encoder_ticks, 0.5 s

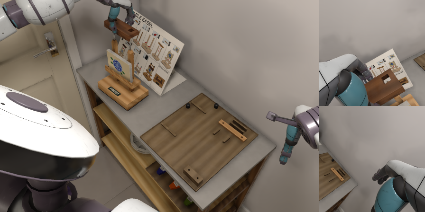R joints 9 110 12 127 81 -54 50, 575 -387 421, 0 0 -100, 100 0 0, 119, tips 21 -14 152, 30 130 154, 6 130 155. L joints 111 60 -84 88 82 -68 17, 804 387 400, -6 1 -100, -97 22 6, 53, tips 21 -21 153, 30 -94 155, 5 -95 154. Torso joints 521. Base. Camera -27 -307 1129, 55 34 -76, 52 -86 0
2154,3305,2185,3491,2969,1433,2617,119,21,-14,152,30,130,154,6,130,155,3307,2728,1096,3051,2984,1279,2242,53,21,-21,153,30,-94,155,5,-95,154,521,0,0,2048

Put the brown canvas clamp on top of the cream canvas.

2154,3305,2185,3491,2969,1433,2617,119,21,-14,152,30,130,154,6,130,155,3267,2742,1083,3055,2967,1328,2237,38,23,-50,147,30,-76,151,6,-85,152,522,0,0,2048
